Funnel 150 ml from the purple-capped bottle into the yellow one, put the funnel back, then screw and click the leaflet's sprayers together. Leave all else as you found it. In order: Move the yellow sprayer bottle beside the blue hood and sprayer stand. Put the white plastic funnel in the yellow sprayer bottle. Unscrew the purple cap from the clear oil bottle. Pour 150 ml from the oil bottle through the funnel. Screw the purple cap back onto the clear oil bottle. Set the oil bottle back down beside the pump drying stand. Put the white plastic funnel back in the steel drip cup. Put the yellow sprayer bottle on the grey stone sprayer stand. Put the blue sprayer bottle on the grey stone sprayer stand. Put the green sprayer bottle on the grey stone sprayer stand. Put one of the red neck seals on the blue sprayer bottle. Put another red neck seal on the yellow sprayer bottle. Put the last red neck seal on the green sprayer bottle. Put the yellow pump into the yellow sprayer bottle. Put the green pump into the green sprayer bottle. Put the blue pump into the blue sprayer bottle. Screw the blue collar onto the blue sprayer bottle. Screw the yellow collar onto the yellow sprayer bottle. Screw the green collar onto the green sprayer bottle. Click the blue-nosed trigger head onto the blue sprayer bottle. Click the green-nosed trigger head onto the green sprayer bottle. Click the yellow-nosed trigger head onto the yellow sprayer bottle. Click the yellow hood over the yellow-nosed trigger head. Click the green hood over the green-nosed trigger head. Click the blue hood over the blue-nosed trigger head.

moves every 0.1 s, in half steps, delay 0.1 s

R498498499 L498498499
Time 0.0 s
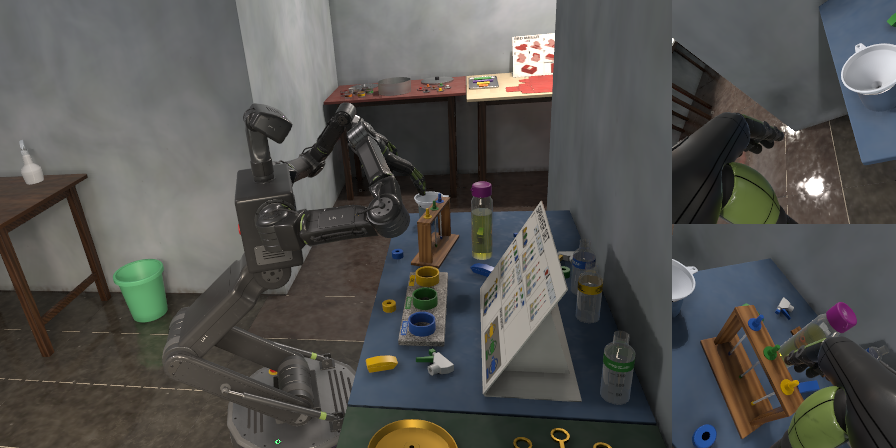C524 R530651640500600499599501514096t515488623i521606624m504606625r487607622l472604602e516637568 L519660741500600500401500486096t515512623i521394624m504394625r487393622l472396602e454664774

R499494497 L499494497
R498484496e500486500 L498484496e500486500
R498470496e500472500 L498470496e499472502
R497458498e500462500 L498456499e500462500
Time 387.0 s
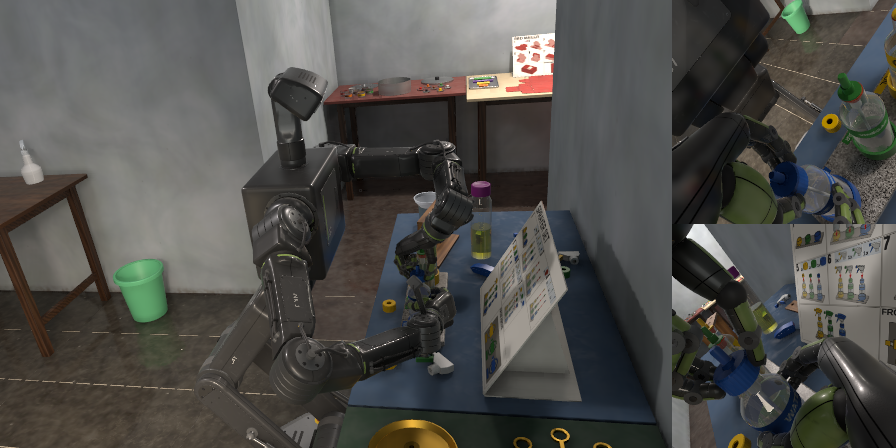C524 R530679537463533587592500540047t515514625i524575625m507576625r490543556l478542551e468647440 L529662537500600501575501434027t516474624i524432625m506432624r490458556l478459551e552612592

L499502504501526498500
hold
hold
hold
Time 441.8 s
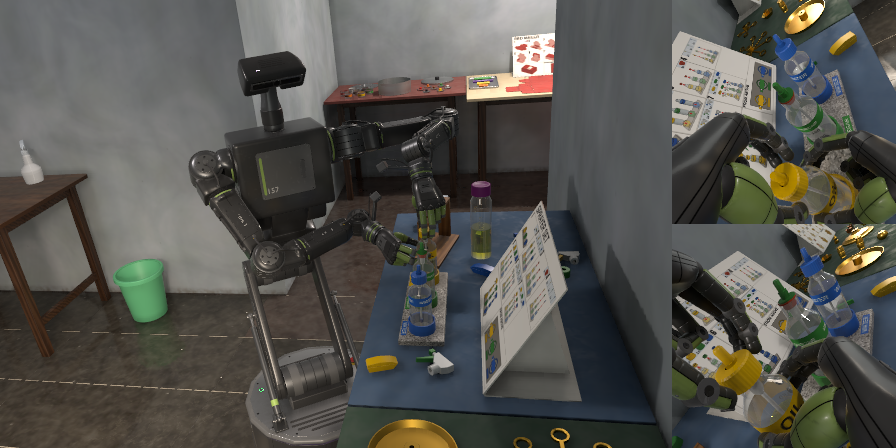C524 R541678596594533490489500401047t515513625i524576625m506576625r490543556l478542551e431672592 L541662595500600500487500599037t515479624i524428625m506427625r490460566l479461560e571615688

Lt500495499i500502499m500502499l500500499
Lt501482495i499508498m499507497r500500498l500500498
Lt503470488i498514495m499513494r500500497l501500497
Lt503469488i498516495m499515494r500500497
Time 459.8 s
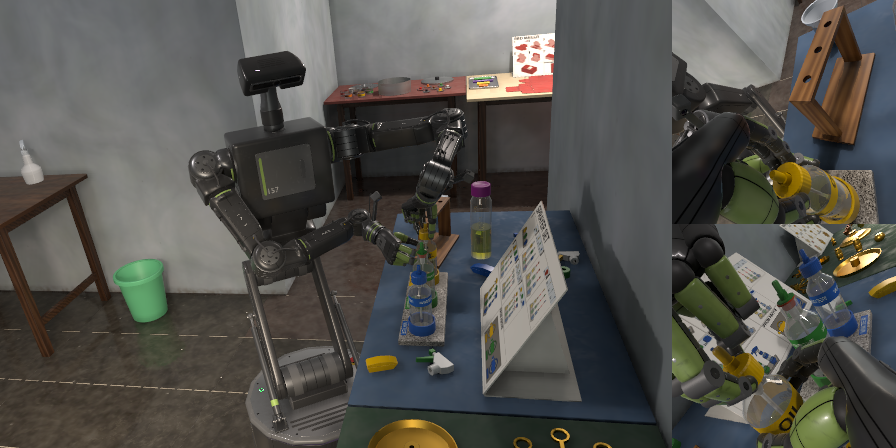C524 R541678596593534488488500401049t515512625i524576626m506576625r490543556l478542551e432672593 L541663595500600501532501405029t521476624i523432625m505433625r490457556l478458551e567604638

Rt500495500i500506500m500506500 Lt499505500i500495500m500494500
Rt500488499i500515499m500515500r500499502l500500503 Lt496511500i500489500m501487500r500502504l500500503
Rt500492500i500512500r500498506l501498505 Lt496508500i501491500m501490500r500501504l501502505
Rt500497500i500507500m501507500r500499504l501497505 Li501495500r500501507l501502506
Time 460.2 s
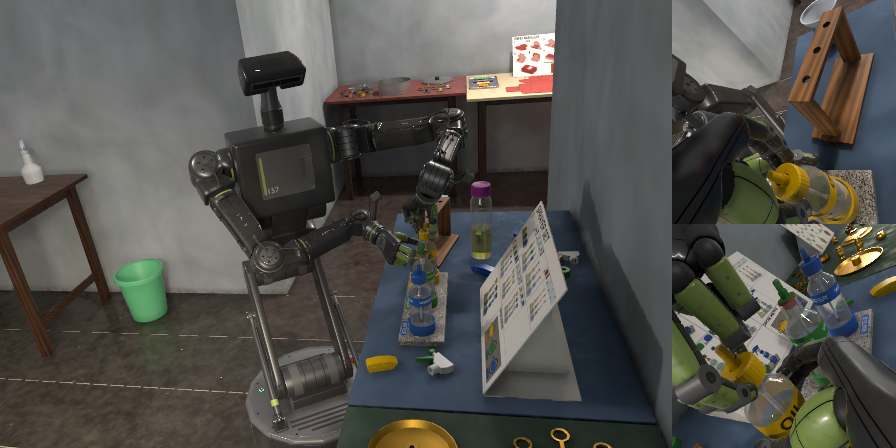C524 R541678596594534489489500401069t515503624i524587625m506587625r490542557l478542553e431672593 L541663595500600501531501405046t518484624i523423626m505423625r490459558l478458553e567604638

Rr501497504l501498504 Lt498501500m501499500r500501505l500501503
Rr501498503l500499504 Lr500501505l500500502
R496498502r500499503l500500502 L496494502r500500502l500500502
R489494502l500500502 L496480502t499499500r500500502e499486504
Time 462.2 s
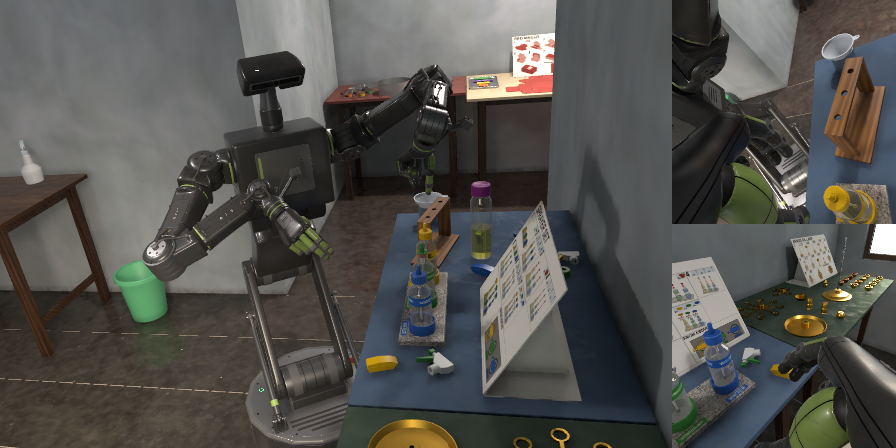C524 R472652564563578500519484403073t515503625i524591625m507591625r490540566l478539560e374647560 L541629595499600501532501405051t515486624i524420626m507420625r490460566l479461559e556574641

R396454443491486530500e391420525
R398456444491488530500e399428535
R399456443491488530500
R399456443491486530500
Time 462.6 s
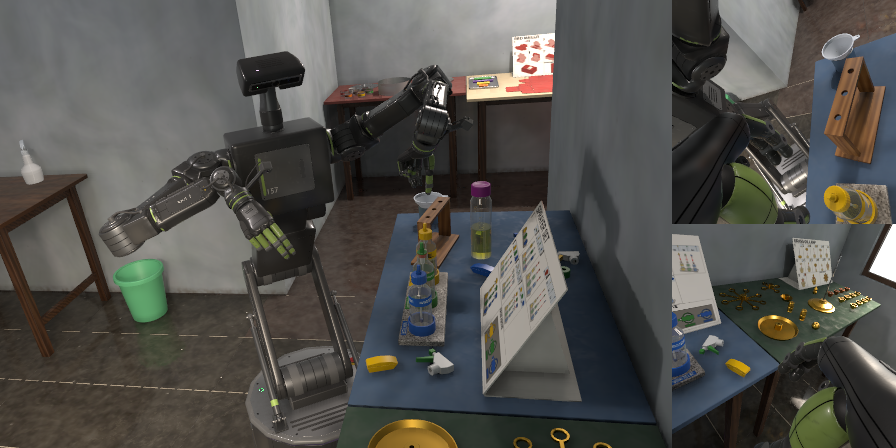C524 R450643551544590499532483407073t515503625i524591625m507591625r490540566l478539560e350630565 L541629595499600501532501405051t515486624i524420626m507420625r490460566l479461559e556574641

R398456444491486530500
R399458445491486530500
R402458445491486530500
R407460448492488529500
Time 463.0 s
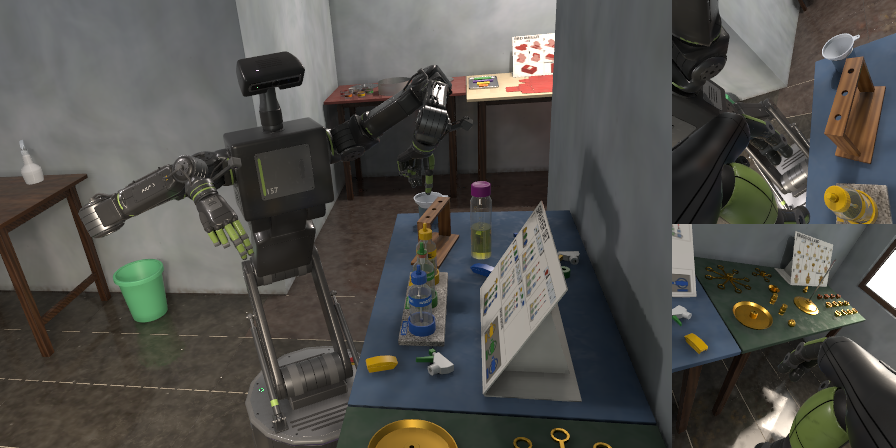C524 R427634538523597496545486412073t515503625i524591625m507591625r490540566l478539560e335620575 L541629595499600501532501405051t515486624i524420626m507420625r490460566l479461559e556574641

R417466455492488526500
R441476469494492520500
R465484483497496512500
R486492493498498506500
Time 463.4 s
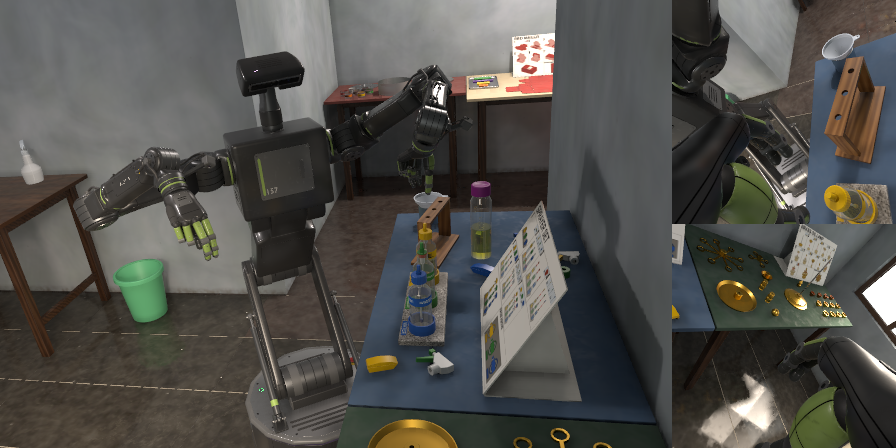C524 R411628529508599492553489416073t515503625i524591625m507591625r490540566l478539560e331617579 L541629594499600501532501405051t515486624i524420626m507420625r490460566l479461559e556574641

hold
hold
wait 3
R502498504
R504498505 L502500504
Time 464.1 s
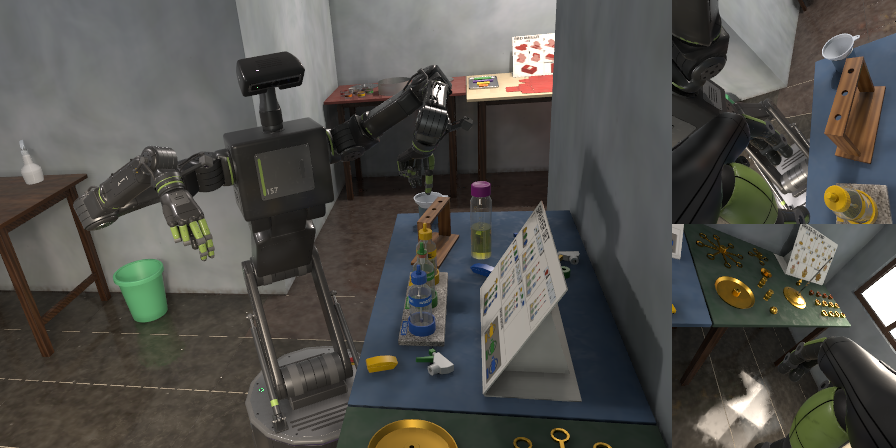C524 R410628528506599492554490416073t515503625i524591625m507591625r490540566l478539560e331617579 L541629595499600501532501405051t515486624i524420626m507420625r490460566l479461559e556574641

hold
hold
hold
B501505502
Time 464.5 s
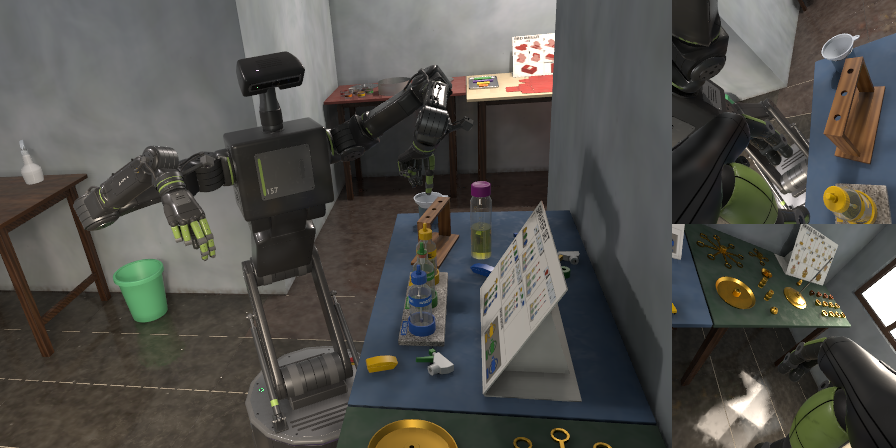C524 R411628528506599492554490416073t515503625i524591625m507591625r490540566l478539560e331617579 L541629595499600501532501405051t515486624i524420626m507420625r490460566l479461559e556574641

B505517507
B508530512
B509534514
B507527511
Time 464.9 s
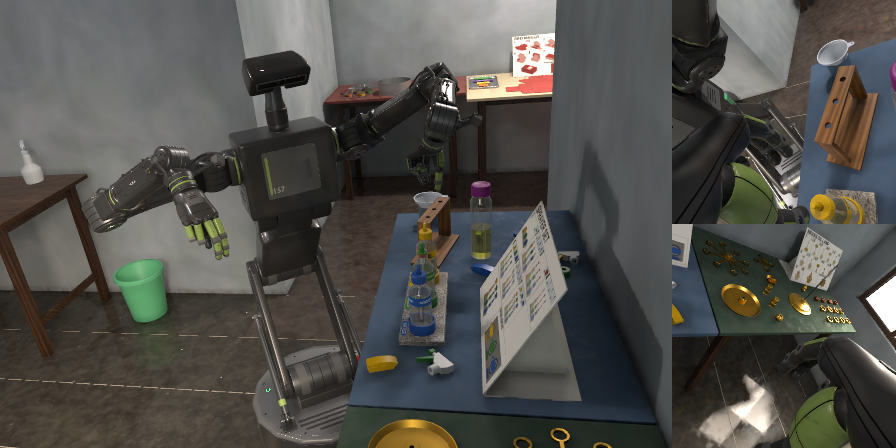C524 R421628528507599492556490418073t515503625i524591625m507591625r490540566l478539560e340617577 L550629598500600501534501406051t515486624i524420626m507420625r490460566l479461559e564574644

hold
hold
L470486498
hold
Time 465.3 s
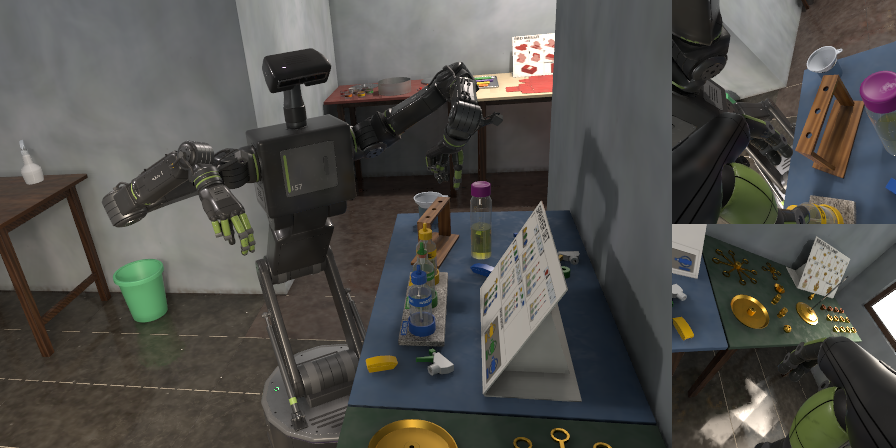C524 R430628529506599492557490418073t515503625i524591625m507591625r490540566l478539560e348617577 L558629600499600501535501406051t515486624i524420626m507420625r490460566l479461559e571574647

hold
hold
hold
hold
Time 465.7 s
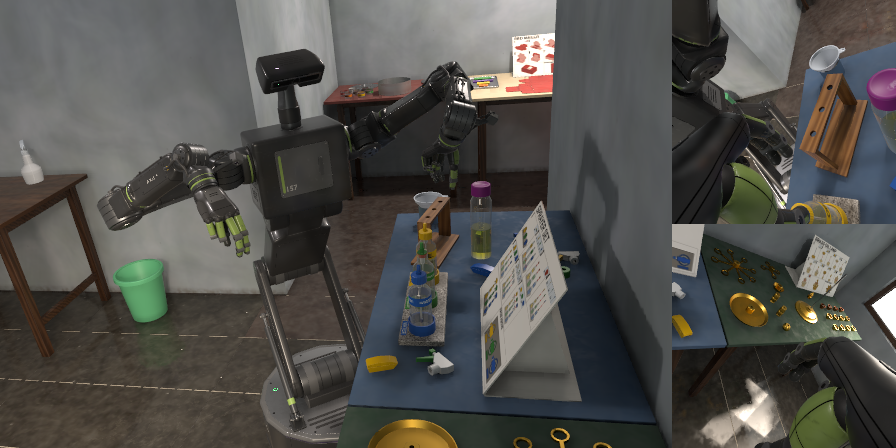C524 R430628528506600492557490418073t515503625i524591625m507591625r490540566l478539560e348617576 L558629600499600501535501407051t515486624i524420626m507420625r490460566l479461559e571574647

hold
hold
L502496501499492497500t500501500i500499500
L512494501496484495500e508508506
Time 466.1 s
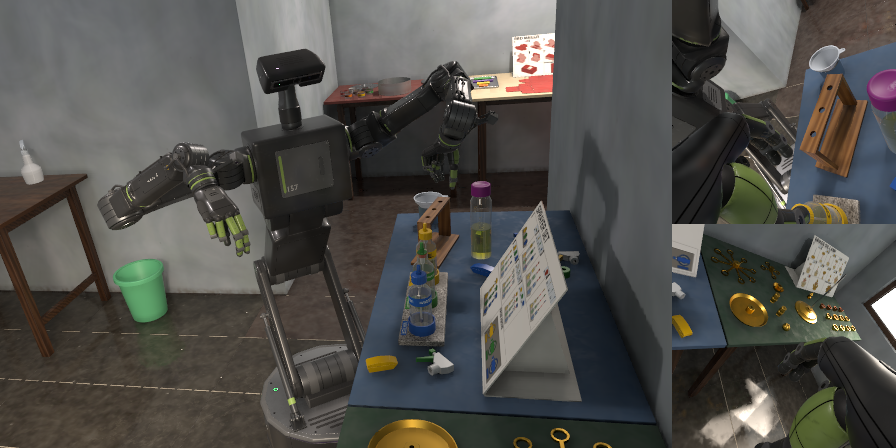C524 R429628528506599492557490418073t515503625i524591625m507591625r490540566l478539560e348617576 L557629600500600501536501407051t515486624i524420626m507420625r490460566l479461559e571574647

L522490500494470491500e514512515
L528486502493456485500e512510521
L530480502492448483500e515512525
L532478500491444482500
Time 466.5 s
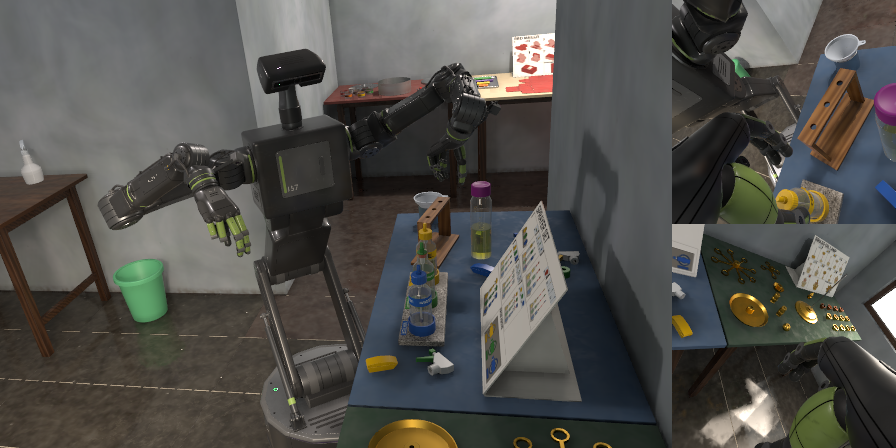C524 R429628528506600492557490418073t515503625i524591625m507591625r490540566l478539560e348617576 L562627599509600498558493419052t515486624i524420626m507420625r490460566l479461559e573576650

L531480497491442482500e512508525
L533480498491444482500e511510522
L534480497491444482500e507504525
L534480497491444482500
